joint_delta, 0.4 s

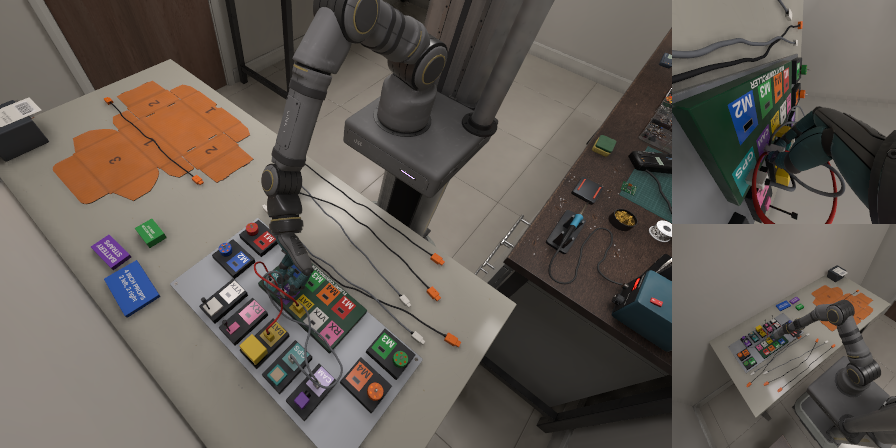R joints 12 48 12 102 -83 -37 -20, 575 108 43, 68 7 -73, -5 100 5, 2, tips 15 29 104, 13 49 105, 5 38 53. Torso joints 578. Base. Camera 747 357 696, -45 -36 -82, -67 74 5

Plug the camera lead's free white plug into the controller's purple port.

R506510505504532496463498t503522490i504478489m500500500
